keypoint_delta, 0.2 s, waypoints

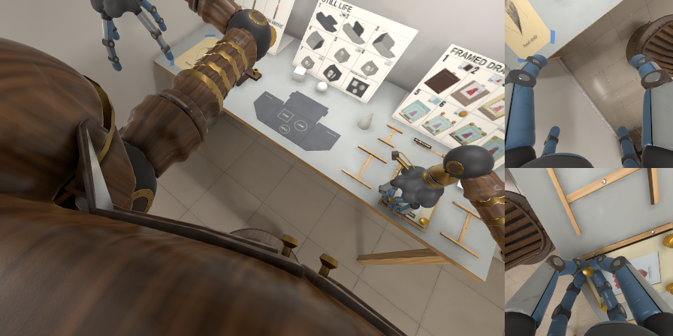R 496 708 217, 0 100 0, 96 0 -28, 20, tips 0 -19 179, 18 -2 179, 4 20 179, -21 1 179. L -359 426 643, 0 100 0, 89 0 -45, 195, tips 0 110 179, 110 0 179, 0 -110 179, -110 0 179. Base. Camera 743, 0 90 43, 100 0 0

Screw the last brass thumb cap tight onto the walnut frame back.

R500501500521501502477501498t500516490i476504484m495472483r527499484 L500500500 B500500500
